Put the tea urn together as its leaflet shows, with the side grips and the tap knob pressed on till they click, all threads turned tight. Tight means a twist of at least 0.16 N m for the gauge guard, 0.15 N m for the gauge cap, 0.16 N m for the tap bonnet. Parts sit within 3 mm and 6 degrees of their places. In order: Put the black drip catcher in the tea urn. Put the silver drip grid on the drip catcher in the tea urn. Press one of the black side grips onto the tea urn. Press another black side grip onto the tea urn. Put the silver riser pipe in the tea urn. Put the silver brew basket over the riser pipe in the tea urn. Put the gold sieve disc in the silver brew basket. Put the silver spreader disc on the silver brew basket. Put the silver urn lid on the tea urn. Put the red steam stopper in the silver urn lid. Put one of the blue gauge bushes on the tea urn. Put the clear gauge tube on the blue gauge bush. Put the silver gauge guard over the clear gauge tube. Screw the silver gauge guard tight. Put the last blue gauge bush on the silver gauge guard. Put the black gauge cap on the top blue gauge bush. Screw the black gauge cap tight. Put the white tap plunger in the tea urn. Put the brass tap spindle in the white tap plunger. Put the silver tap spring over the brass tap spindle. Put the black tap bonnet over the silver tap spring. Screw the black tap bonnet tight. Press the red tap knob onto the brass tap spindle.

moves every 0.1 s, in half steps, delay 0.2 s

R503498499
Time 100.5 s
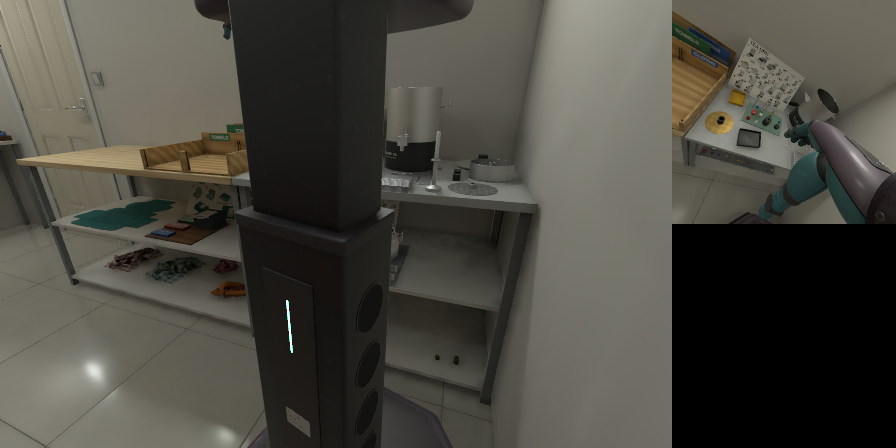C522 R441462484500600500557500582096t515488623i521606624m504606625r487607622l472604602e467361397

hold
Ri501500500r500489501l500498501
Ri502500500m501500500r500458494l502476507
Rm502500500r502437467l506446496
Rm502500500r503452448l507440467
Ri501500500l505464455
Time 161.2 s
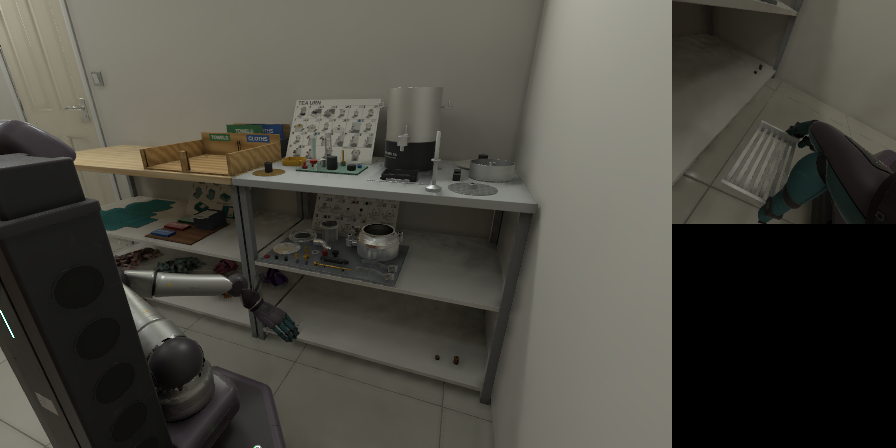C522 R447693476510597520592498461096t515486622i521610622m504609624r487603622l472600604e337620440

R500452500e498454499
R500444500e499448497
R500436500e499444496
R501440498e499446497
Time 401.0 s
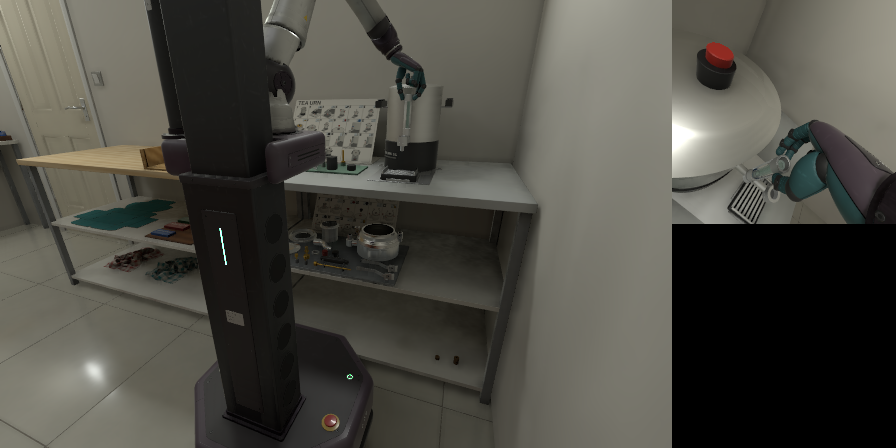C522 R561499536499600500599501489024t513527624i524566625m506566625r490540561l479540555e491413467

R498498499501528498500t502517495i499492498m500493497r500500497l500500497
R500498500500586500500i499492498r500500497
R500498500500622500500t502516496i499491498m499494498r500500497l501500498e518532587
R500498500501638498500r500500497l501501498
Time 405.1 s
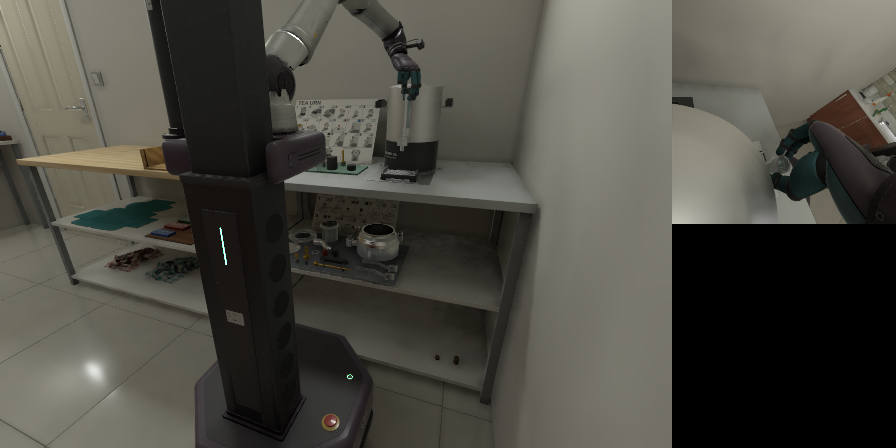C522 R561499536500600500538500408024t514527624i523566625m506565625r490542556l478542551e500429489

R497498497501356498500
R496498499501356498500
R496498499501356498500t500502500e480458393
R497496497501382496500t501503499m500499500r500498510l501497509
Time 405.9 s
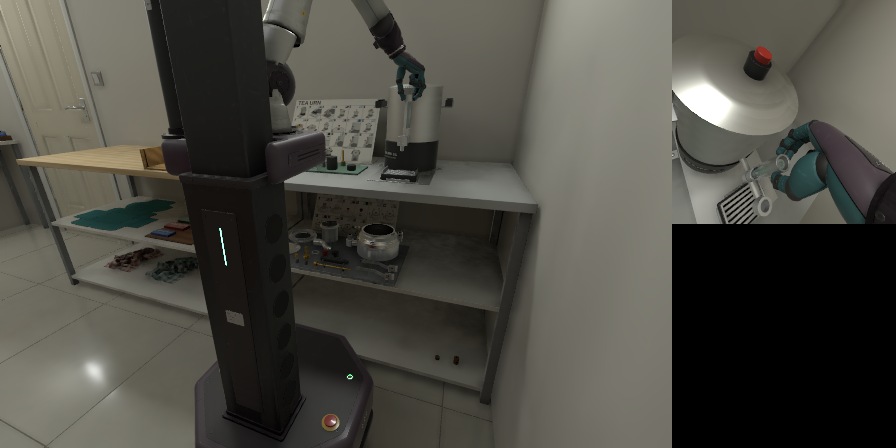C522 R561499536500600500597500526022t515529624i523566625m506565625r490540563l479539557e490411459

R500498500500632500500t503517495i499491498m500494498r500500497l500500498
R501498498501642498500i499492498r500501497l500500498e533554605
R501498498501644498500l500500498
R501498498498646499500t504515495i499494498m500495498r500501498l500501498
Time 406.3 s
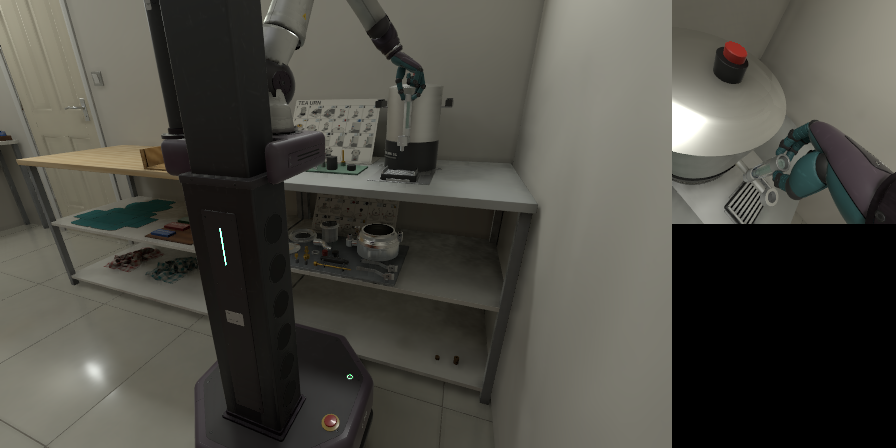C522 R561499536499600500598501482018t514530624i524564625m506563624r490540560l479540555e491414468

R501498498498646499500t504513497i499495499m500496499r500501498
R499498497497620501500t502507498i499498499m500498499r500500499
R499498497498572499500t500501500i500500501m500499500r500499501l500499501
R499500496500506500500t500498500i500502500m500502500
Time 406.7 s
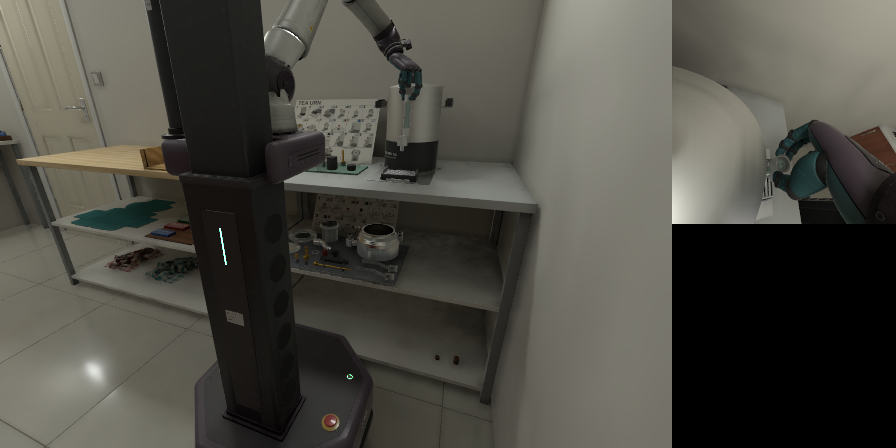C522 R561499537500600501555501416019t513530624i524563625m506563624r490542557l478540552e498425485

R499500496500440500500t501498500i500503500m500502500r500500501e481462464
R499498496500394500500
R499498497498370499500i500501500
R496498499498360499500
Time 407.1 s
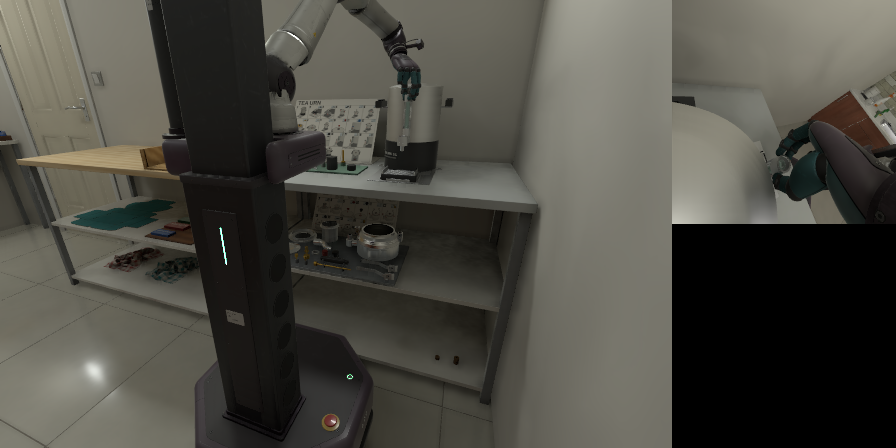C522 R561499536500600501539500408023t513527624i524565625m506565625r490541558l478539553e499429489

R496498499498356499500t499501500
R497498497501356498500e469444390
R497498497501356498500
R499496497501382496500t502503500r500499507l501500506
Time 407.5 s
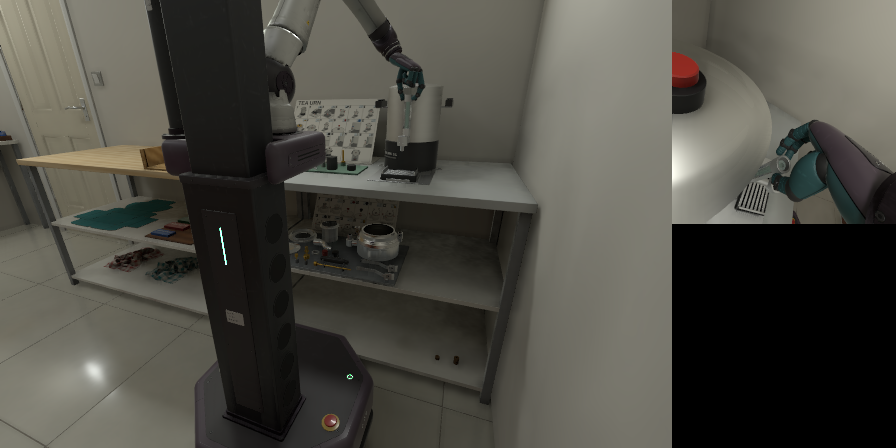C522 R561499536499600500591501460025t514526624i524567625m506566625r490541558l478539553e492417474

R499496497t503509498i500497499m500497499r500500506l501500505
R498496499503494499500t503515496i499493498m500494498r500501502l500501501
R500498500502560501500t502518495i499492498m499493498r500500497l500500498
R500498500502606501500t502516495r500500497l501500498
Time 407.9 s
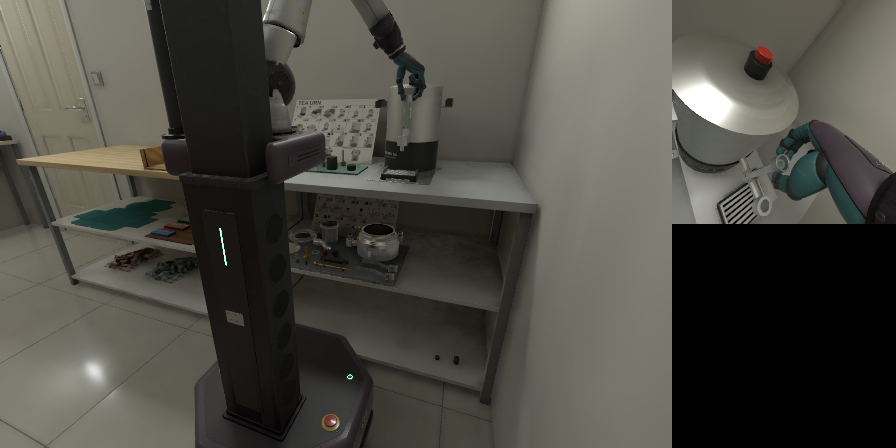C522 R561499536500600499597500526022t515529624i524566625m506565624r490540564l479539558e490411459

R501498498500632500500t502516495i499492498m500493498r500500497l501501498e524540595
R501498498501642498500t503516495r500500497l501501498
R501498498499646497500r500500497l500500498
R501498498498646499500t503515496i499494499m500494498r500501497l500500498
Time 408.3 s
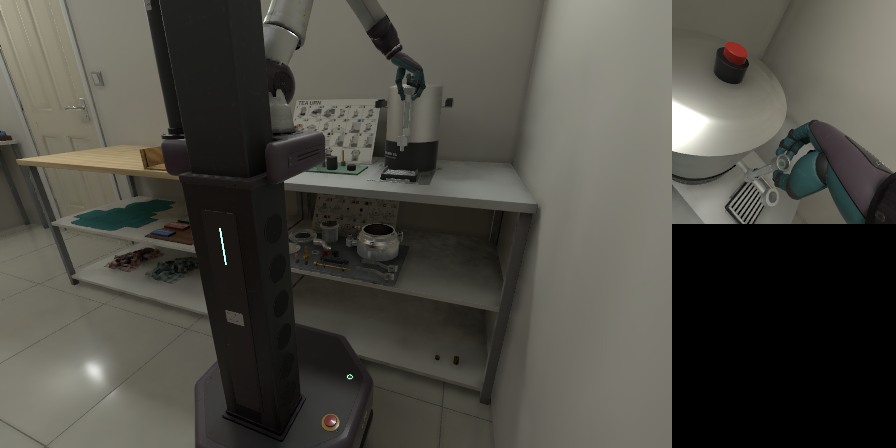C522 R561499536499600501598501482018t514531624i524564625m506563624r490541561l479540555e490414468

R501498498498646499500t503514496i499495499m499495498l500500498e558592601
R499498497497618501500t502507498i500497499m500497499r499500500l500500499
Rt501500500i500500499m500499500r500499501l500500501
R499498496499506502500t500498500i500502500m500502500
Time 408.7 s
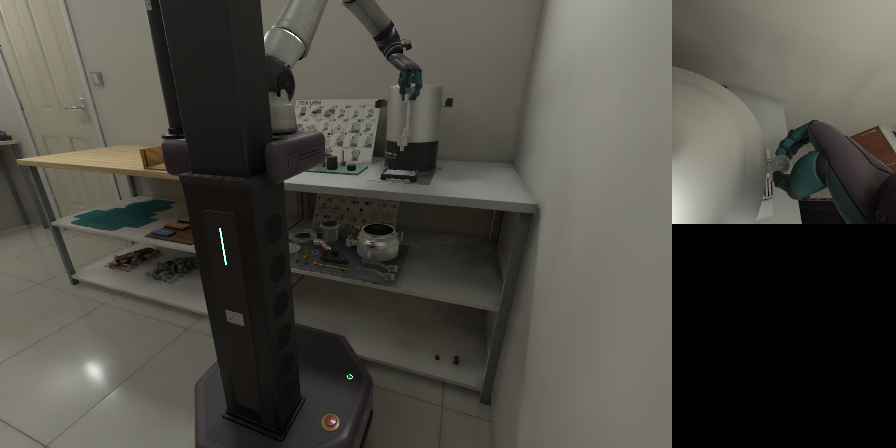C522 R561499537500600501555501416018t513530624i524564625m506563624r491541557l479540552e497425485

R499498496500442500500t500498500i500502500m500502500
R499498496500394500500
R499498497500370500500i500499500
R497498497500360500500i500499500e455426398
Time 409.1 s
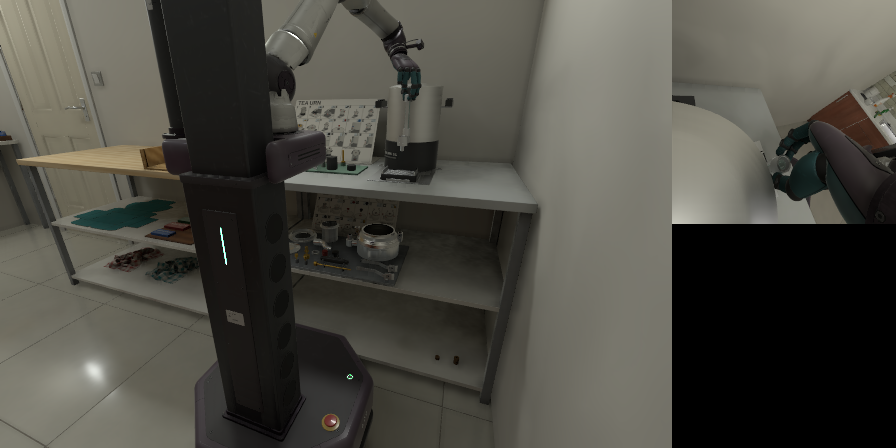C522 R561499536500600500539500408023t513527624i524566625m506565625r491540558l479540553e500429489

R497498497501356498500
R497498497501354498500
R497498497501354498500
R499498497501382496500t502503499i500501500r499500508l500499506
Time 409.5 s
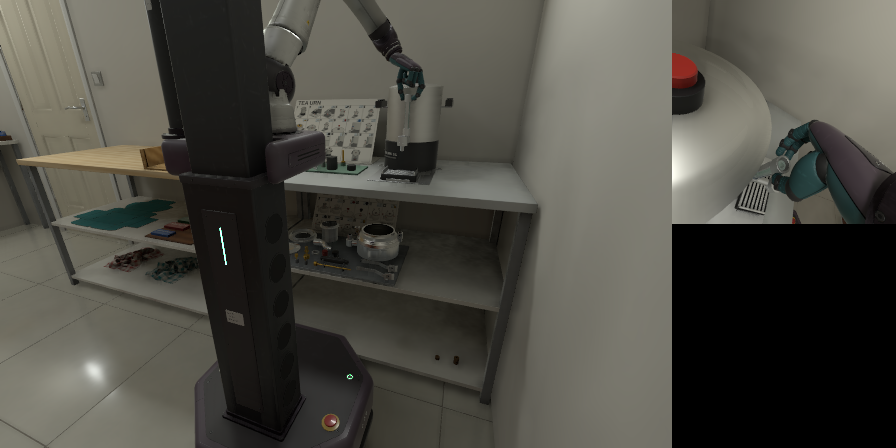C522 R561499536499600500591501459024t513527624i524565625m506566625r491540558l479540553e492417473

Rt502509498i499498500m500497499r499500506l500499505
R498498499501494496500t503515496i499494499m500494498r500501502l500500501
R498498499500560500500t502517495i499492498m500493498r500500497e506512538
R500498500500606500500r500500497l501501498
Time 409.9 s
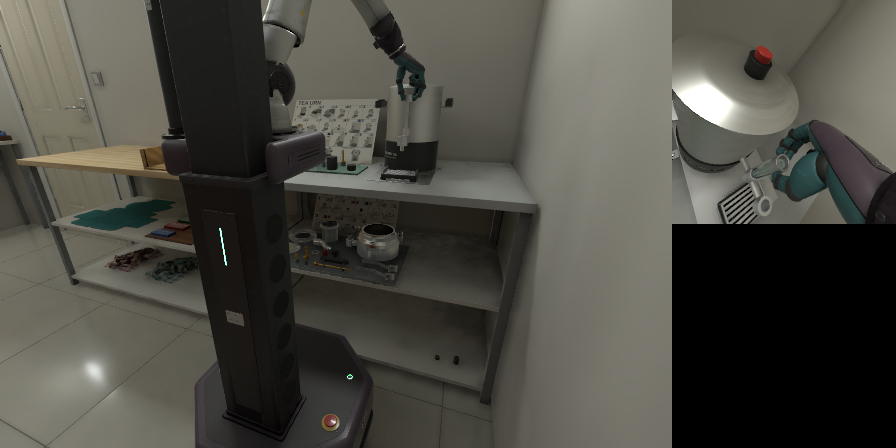C522 R561499536500600500597500526022t515529624i524566625m506565624r490540564l478539558e489411460

R502498501500632500500i499492498m499493498r500500497l501501498
R501498498501642498500r500500497l501501498
R501498498501646498500t504516495r500501497l500500498
R501498498498646499500e550580606
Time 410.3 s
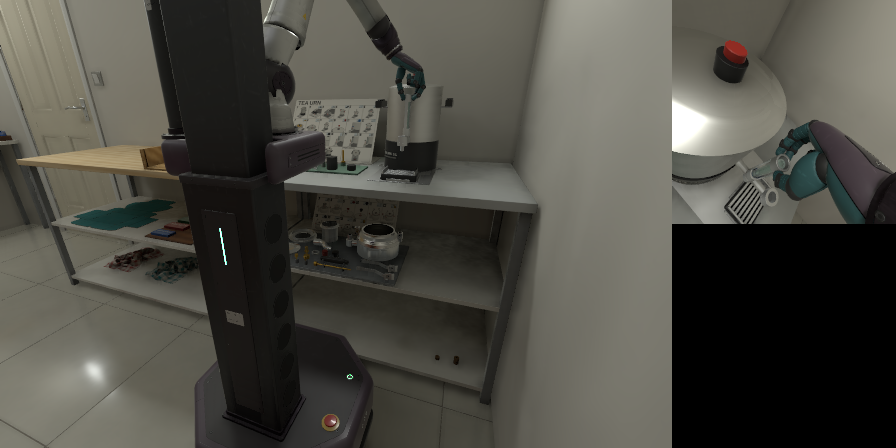C522 R561500536499600500598501482018t513530623i524564625m506563624r490540561l479540555e491414468

R501498498498646499500t505516496i499494498m500495498r500501498l500500498
R501498498498618499500t502508498i499497499m500498499r500500499l500500499
Rt500500499i500499500m500499500r500499501l500500501
R499498496500506500500t500498500i500502500m500502500
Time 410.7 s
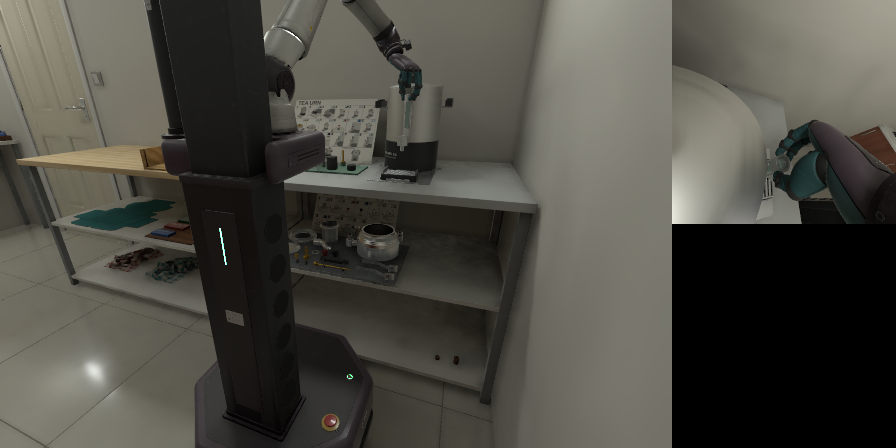C522 R561499537500600501555501416018t513530624i524564625m506563624r490541558l478541553e497425485

R499498496499442502500t501498500i500502500r500500501
R499498497500396500500e462434432
R499498497498370499500
R499498497498360499500
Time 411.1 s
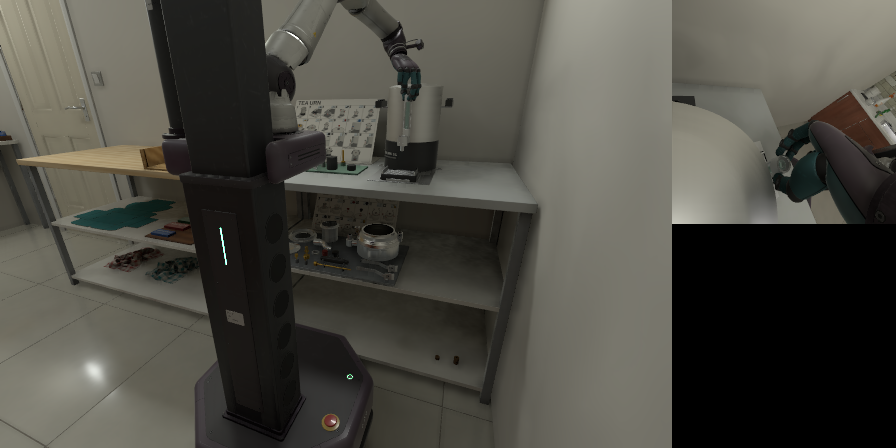C522 R561499536500600501539500408023t512527624i524565625m506565624r490540559l478541554e499429489

R497498497498356499500t500501500
R497498497501356498500
R497498497501356498500
R499496497501382496500t502501500m501501500r500499507l501498506
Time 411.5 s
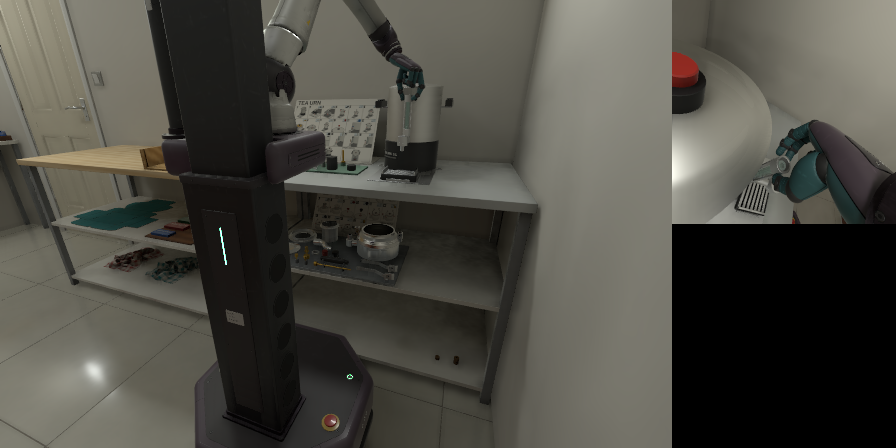C522 R562500536499600500591501459024t513527624i524566625m506565624r490541559l478541554e492417474

R499496497t503507499i499497500m501498500r500500506l501499505
R499496497503494499500t503513497i499494499m500495499r500501501l500500501e501498490
R500498500502560501500t501501500i500501500m500501500r500500502l500500501e507512534
R500500500502606501500t501506498i500498499m500498499r500500501l501500500
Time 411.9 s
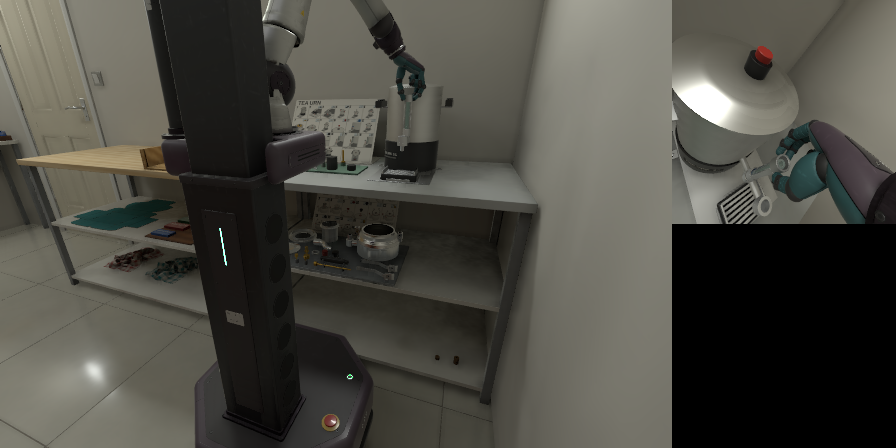C522 R561499536500600499597500526022t515528624i524566625m506565624r490540564l479539558e489411460

R500498500500632500500t501513496i499494498m500495498r500500498l500500498
R501498498499642497500t502516496i499492498m500493498l501500497
R501498498499644497500
R499498496498644499500t503516496m499493498r500500497l501501498e550580606
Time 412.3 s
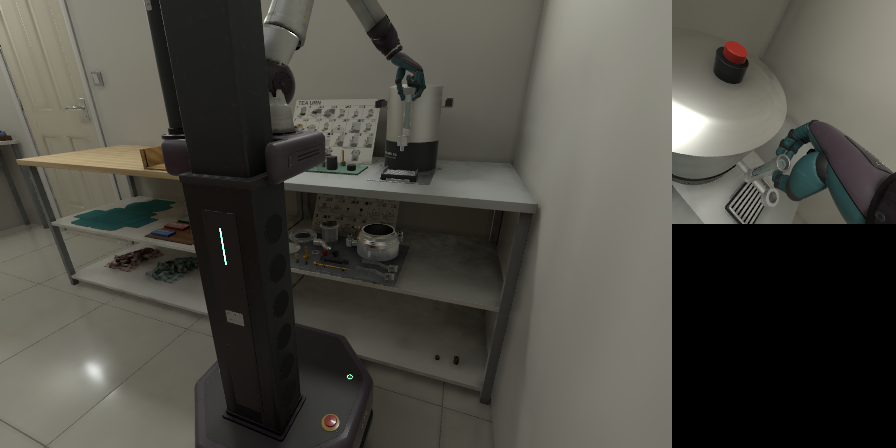C522 R561500536499600501598501482019t514530623i524565625m506564624r490541564l479539558e491414468

R499498496500646500500l500500498
R499498496497622501500t503515495r500500497l500500498
R499498496497578501500t503514496i499494499m500495498r500501497l500500498
Rt503512496i499495499l500501498
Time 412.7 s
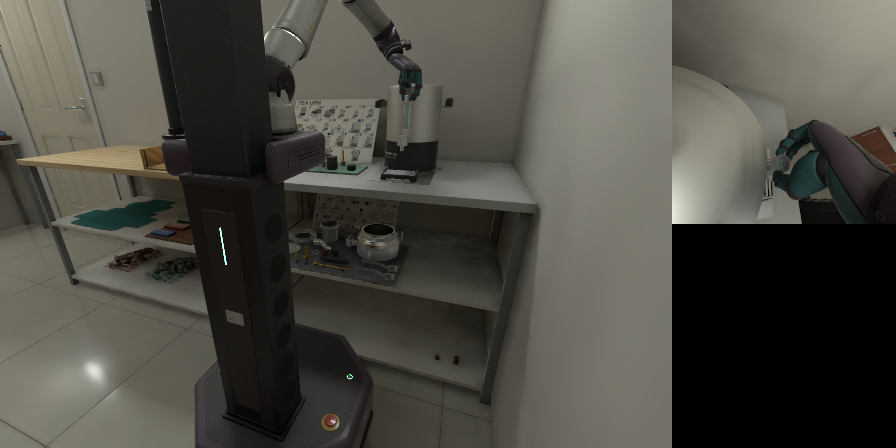C522 R561499537500600501555501416018t514530624i524564625m506563625r491541560l479540554e497425485

Rt503511497i499496499m500496498r499501498
Rt502510498r499501499l500501499
Rt501509498m500497499l500501499
Rt501507498i500497499m500498499
